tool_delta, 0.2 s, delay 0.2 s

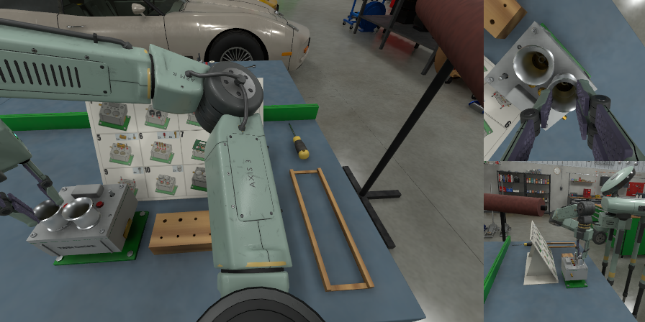R -344 301 201, 0 100 0, -64 0 -77, 30. Base. Head 13 45. Camera 1335, 0 70 71, 100 0 0

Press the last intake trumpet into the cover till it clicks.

R500500515500501500500 B500500500
